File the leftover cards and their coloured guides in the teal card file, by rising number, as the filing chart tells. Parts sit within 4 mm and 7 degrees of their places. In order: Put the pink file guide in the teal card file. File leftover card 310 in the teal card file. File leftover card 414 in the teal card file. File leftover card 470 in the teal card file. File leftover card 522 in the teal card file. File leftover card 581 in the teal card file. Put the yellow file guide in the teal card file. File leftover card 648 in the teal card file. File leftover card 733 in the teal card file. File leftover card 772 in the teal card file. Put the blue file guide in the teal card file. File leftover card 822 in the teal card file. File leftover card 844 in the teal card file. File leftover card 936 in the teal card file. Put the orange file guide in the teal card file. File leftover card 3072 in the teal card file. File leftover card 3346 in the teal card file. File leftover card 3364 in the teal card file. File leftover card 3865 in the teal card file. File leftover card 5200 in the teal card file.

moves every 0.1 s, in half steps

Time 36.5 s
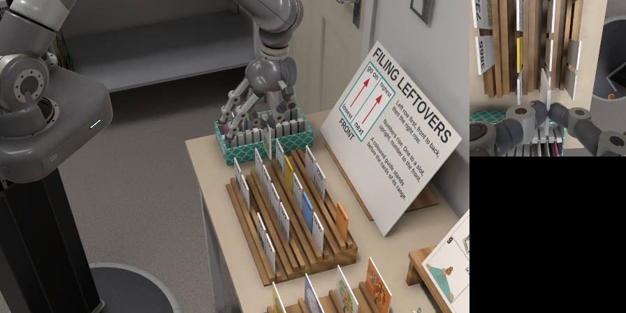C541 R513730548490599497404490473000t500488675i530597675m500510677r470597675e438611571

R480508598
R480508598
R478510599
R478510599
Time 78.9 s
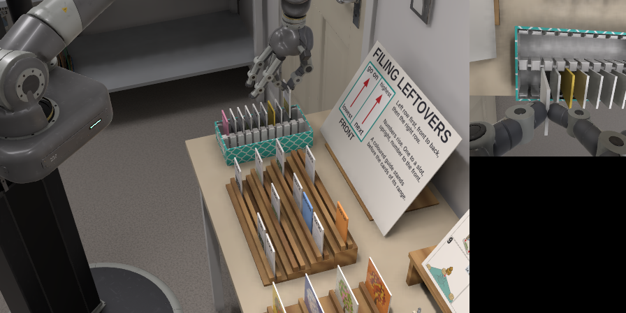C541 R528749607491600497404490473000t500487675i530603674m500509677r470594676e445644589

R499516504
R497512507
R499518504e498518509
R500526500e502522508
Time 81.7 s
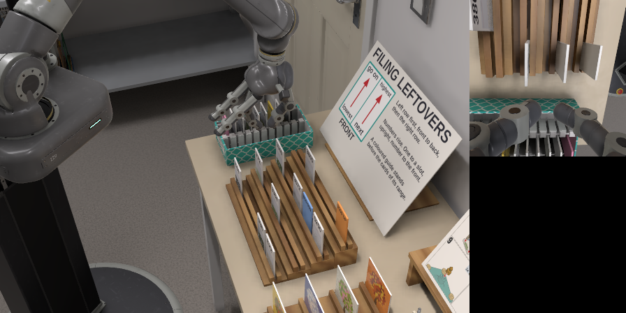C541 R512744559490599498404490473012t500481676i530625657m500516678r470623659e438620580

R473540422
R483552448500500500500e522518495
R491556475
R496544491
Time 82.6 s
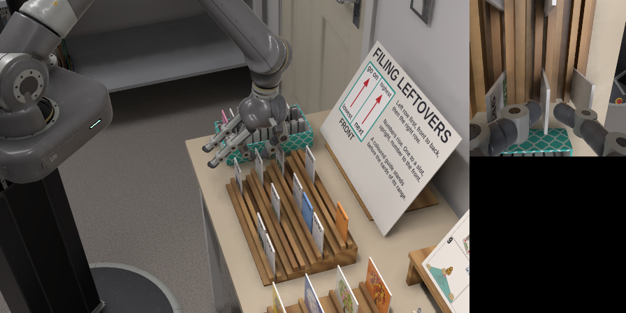C541 R508758549490599497404490473012t500481676i530625657m500516678r470623659e444625578

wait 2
Rt500505500m500495500r500502498
R500502498
Rt500505500m500495500
Rt500505500m500495500
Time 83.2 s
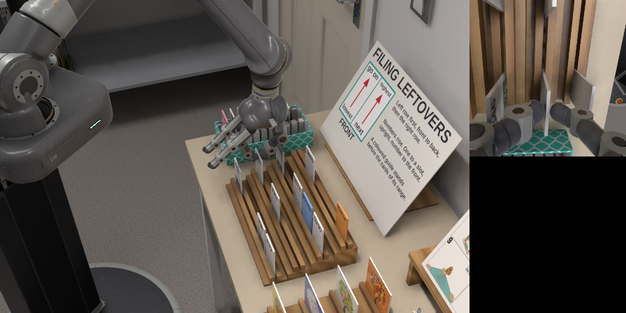C541 R508758549490599497404490473004t500485676i530625657m500512678r470622659e445625578

Rt500505500m500495500
R500498500t500502499m500497499
R500488500t500504498i500497503m500492496r500500499
R500472500t500508496i500493506m500486493r500496503
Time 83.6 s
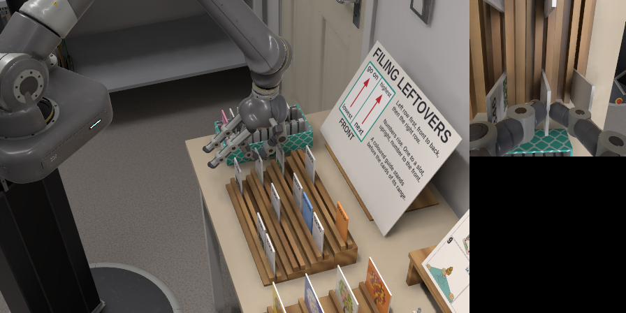C541 R508757549490599497404490473000t500487676i530624657m500510678r470621660e444625578

R500444500t500509496i500493506m500485493r500493506
R500422502t500510496i500492506r500494505
R505410513i500492506r500495503
R510410528498500502500i500492506r500496503
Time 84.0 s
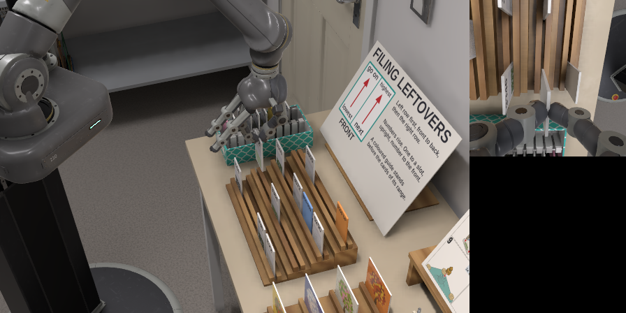C541 R509741550491600498404490473000t500488676i530615665m500510678r470612668e438616576

R522426553i500492505r500496503
R530446573i500492505r500494503
R537464588i500493504r500498501
R541478594i500493504r500499501
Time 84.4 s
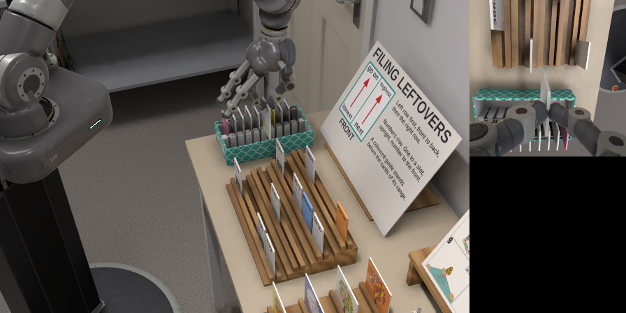C541 R515728565490599497404489473000t500488676i530605671m500510678r470606671e434615578

R541490595i500494503r500495503
R539498596502500500500i500495502r500496502
R539502594i500496502r500499500
R539506594i500496502r500499500
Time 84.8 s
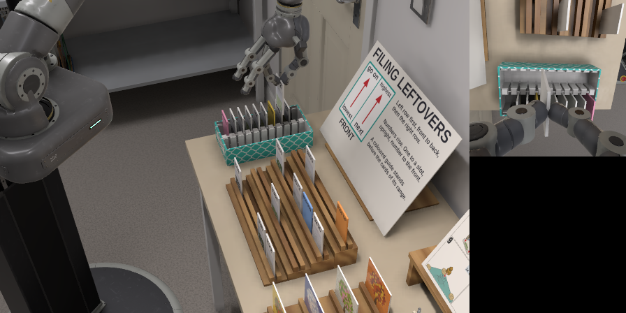C541 R524726586489599496404489473000t500488676i530598675m500510678r470603673e438625583

R539514594i500496502r500496502
R539524588
R532536571r500495502
R521542549
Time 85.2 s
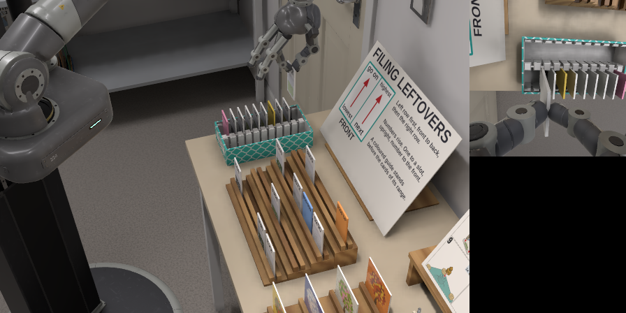C541 R532732605489599496404488473000t500488676i530595676m500510678r470599675e446639585

R512536526r500497501
R506524509r500497501
R502512500
R500504500502500498500
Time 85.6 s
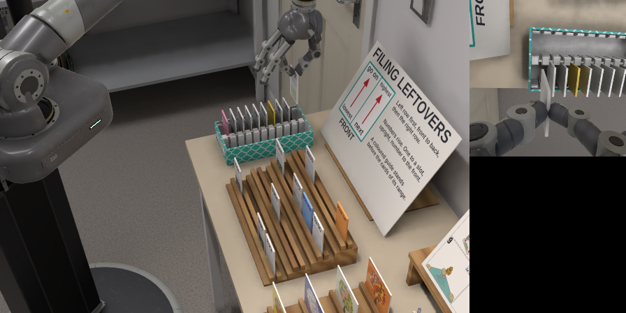C541 R534737609489599497404489473000t500488676i530595677m500510678r470595676e449644586

R498500500
hold
R502500498
R502514498
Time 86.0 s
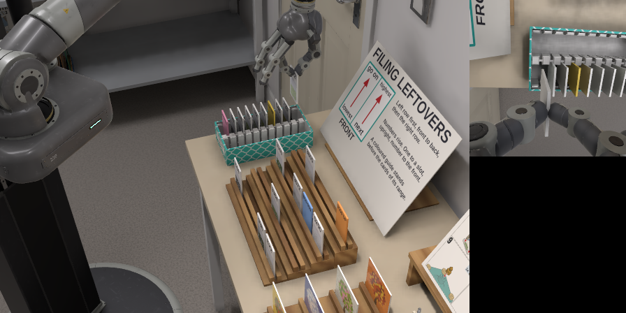C541 R534738609490599497404490473000t500488676i530595677m500510678r470594676e448644586

R500528498
R500542498500500498500
R500548498
R498542498
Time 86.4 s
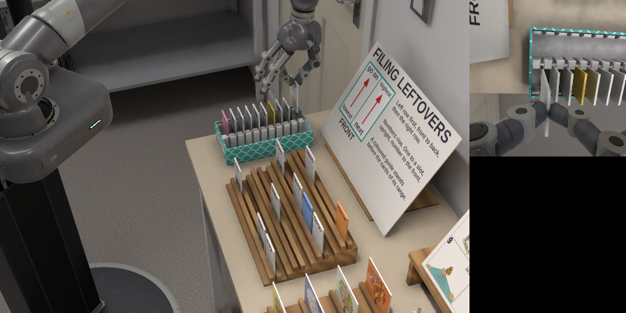C541 R534746609491600497404490473000t500488676i530595677m500510678r470594676e449648587

R500528498
R498518502
R498512509
R499516506500500500500
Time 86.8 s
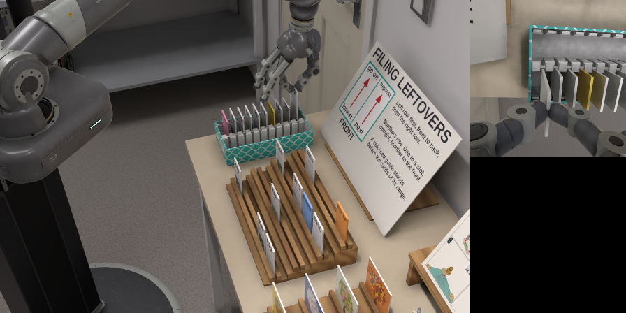C541 R534751609491600497404490473000t500488676i530595677m500510678r470594676e449651588

R500524500
R503536495500500502500
R503544497499500504500
R502538500
